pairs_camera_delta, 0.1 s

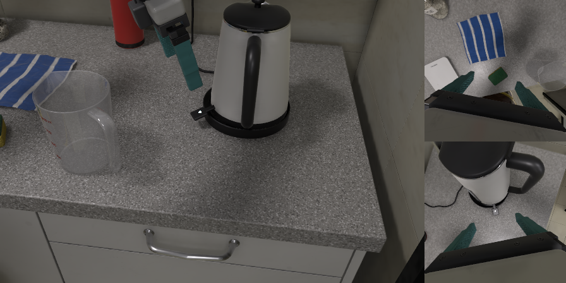R -54 -135 727, 23 65 73, 40 61 -68, 106. L -424 -219 671, -3 75 66, 83 39 -41, 110. Camera 527, 3 -75 -66

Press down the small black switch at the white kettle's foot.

R: position x=-8 y=-9 z=-12 rotation rx=-0.2 ry=+0.0 rz=+0.1 grip=+4 | L: position x=+0 y=+0 z=+0 rotation rx=+0.1 ry=+0.0 rz=+0.0
